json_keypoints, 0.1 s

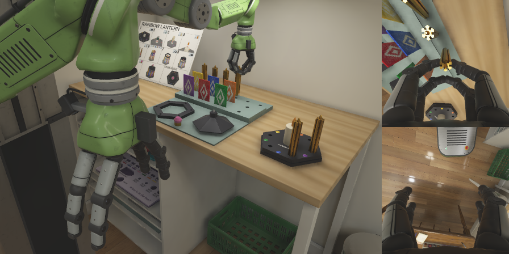R 362 -139 225, 0 0 -100, 0 100 0, 126, tips 18 -74 147, 18 74 147, -18 74 147, -18 -74 147. L 233 770 141, 0 1 -100, 70 71 0, 13, tips 19 15 145, 18 -15 145, -18 -5 142, -18 5 141. Base. Camera 586 -384 501, -40 79 -46, 89 45 1
{"right": {"points": [362.6, -138.9, 345.4, 362.4, -212.2, 225.5, 362.4, -66.1, 225.2], "thumb": [18.4, -73.8, 146.7], "index": [18.4, 73.6, 146.7], "middle": [-18.4, 73.6, 146.7], "ring": [-18.4, -73.6, 146.7]}, "left": {"points": [233.0, 769.0, 261.4, 244.6, 781.5, 141.4, 221.3, 757.7, 141.3], "thumb": [18.8, 14.5, 144.8], "index": [18.4, -14.8, 145.2], "middle": [-18.4, -4.7, 141.6], "ring": [-18.4, 4.6, 141.3]}, "base": [0.0, 0.0, 0.000]}

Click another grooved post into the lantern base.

{"right": {"points": [362.4, -139.4, 345.3, 362.3, -212.5, 225.3, 362.3, -66.4, 225.3]}, "left": {"points": [246.7, 758.0, 304.1, 254.3, 764.8, 184.2, 238.8, 752.2, 184.1], "thumb": [17.9, -17.3, 124.8], "index": [18.4, 30.3, 114.2], "middle": [-18.4, 28.7, 116.9], "ring": [-18.4, -28.9, 116.7]}}
